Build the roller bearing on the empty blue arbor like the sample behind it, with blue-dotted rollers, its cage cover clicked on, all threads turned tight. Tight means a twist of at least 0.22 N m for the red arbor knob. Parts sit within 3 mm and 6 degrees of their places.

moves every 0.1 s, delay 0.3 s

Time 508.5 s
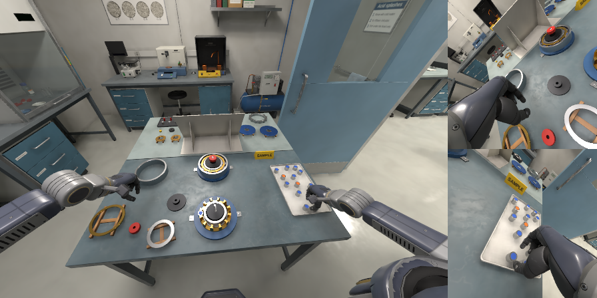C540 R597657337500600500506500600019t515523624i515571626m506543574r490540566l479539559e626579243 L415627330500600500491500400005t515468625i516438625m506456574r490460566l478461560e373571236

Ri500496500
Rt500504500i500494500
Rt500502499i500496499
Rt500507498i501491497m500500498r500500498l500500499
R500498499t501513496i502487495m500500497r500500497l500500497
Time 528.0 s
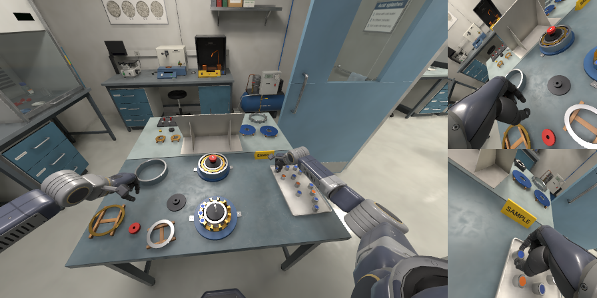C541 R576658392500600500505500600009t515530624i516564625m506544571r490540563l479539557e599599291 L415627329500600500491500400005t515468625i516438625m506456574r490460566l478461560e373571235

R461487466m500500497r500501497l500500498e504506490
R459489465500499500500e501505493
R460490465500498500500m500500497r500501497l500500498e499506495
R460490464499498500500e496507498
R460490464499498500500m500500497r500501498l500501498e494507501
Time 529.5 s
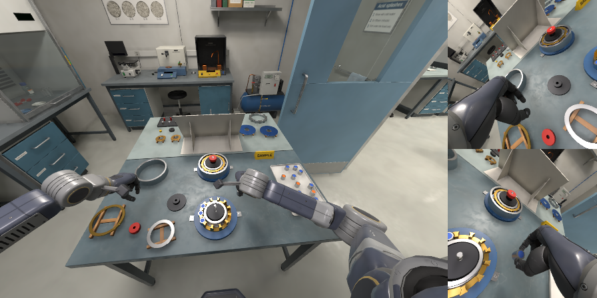C540 R513638338501600500496500600009t515530624i515564625m506545563r490543556l478542551e588607294 L415627330500600500491500400005t515468625i516438625m506456574r490460566l478461560e373571235

R461490465e457500519
R462492466500498501500e456500515
R469504472e466503506
R479517479500499500500
R490526488
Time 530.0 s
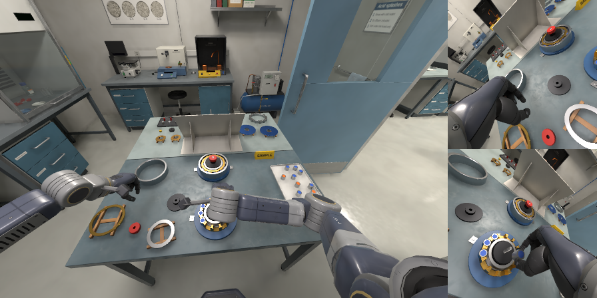C540 R491632319500600500493500600009t515530624i515564625m506545563r490543556l478542550e566607304 L415627330500600500491500400005t515468625i516438625m506456574r490460566l478461560e373571235

R498529496
R501527500
R501522500e507505494
R501512499
R501503499
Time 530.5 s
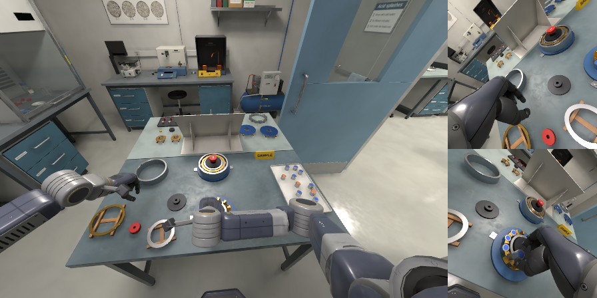C540 R485644314501600500492500600009t515530624i515564625m506545563r490543556l478542550e562612301 L416627330500600500491500400005t515468625i516438625m506456574r490460566l478461560e373571236

hold
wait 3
R502499499
R503499499
hold
hold
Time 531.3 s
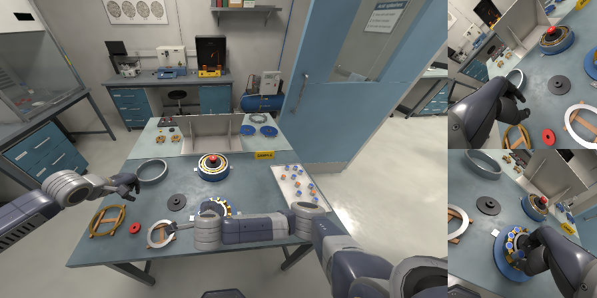C540 R485649314500600500492500600009t515530624i515564625m506545563r490543556l478542550e564613299 L415627330500600500491500400005t515468625i516438625m506456574r490460566l478461560e373571235

hold
R500505499
R499511499t501510497i502490497
R499512499t500503499i500497499
R501511499t500499500i500501500
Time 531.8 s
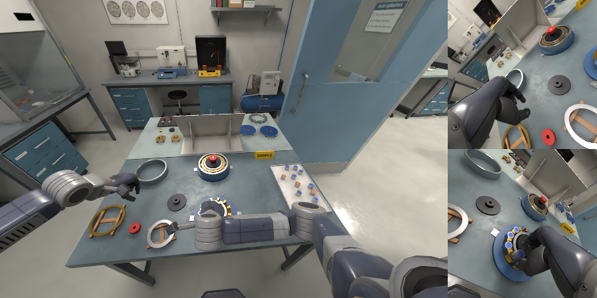C540 R486650314500600500492500600009t515530624i515564625m506545563r490543556l478542550e564614299 L415627330500600500491500400005t515468625i516438625m506456574r490460566l478461560e373571236

R501507499t500498500i500502500
Rt500497500i500503500
Rt500496500i500504500m500500501
R501497499t500496500m500499505r500499502l500499501
R501488499t500497500m500500506r500498506l501498505
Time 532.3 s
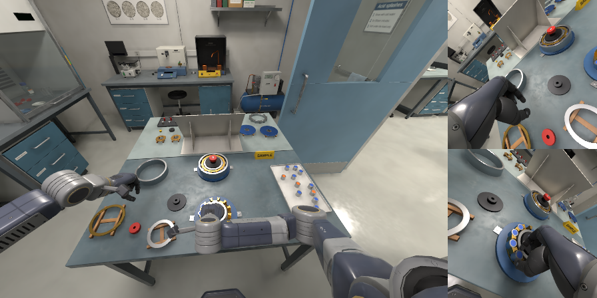C540 R485655314500600500492500600012t515528624i515566625m506545563r490543556l478542550e564615297 L415627330500600500491500400005t515468625i516438625m506456574r490460566l478461560e373571236

R502476500i500501500m500500506r500498504l500498504e496492509
R505463501i500501500m500500504r500498507l501499506e496487513
R511457503500501500500e499487512
R527471508500504500500t500499501m500500502r500500505l501500504e517492503
R543490514500506500500m500500502r500500502e537498491
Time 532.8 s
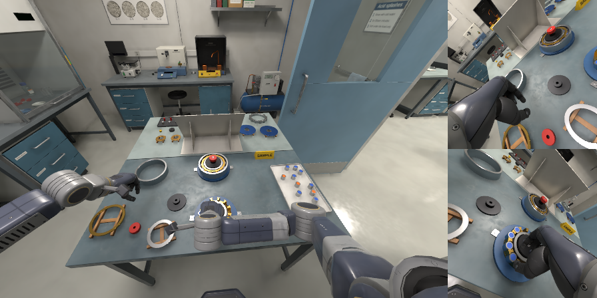C540 R486645314500600500492500600018t515524624i515570625m506545570r490541561l478539555e563612301 L415627330500600500491500400005t515468625i516438625m506456574r490460566l478461560e373571236

R551501517500506500500m500500502e547501483
R552504518500507500500r500500501l500500501e547501478
R551505518500507500500m500500502e544499475
R549506518500507500500e542496472
R550506518500507500500m500499501e539495470
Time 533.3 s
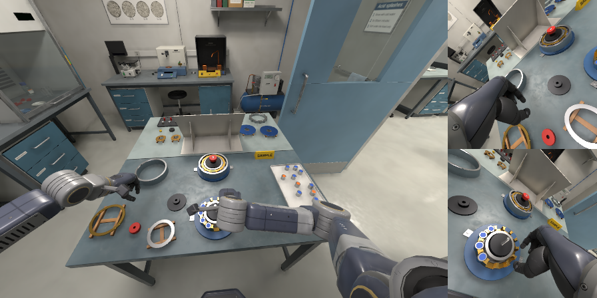C540 R504638321500600500501500600019t515523625i515571625m507544572r490540566l479539559e577610298 L416627330500600500491500400005t515468625i516438625m506456574r490460566l478461560e373571236

R551505517500507500500m500499501e536494469
R551505517500506500500e531493469
R551505518500506499500e527492470
R550506518500507499500e522491473
R550505518500507500500e519491474
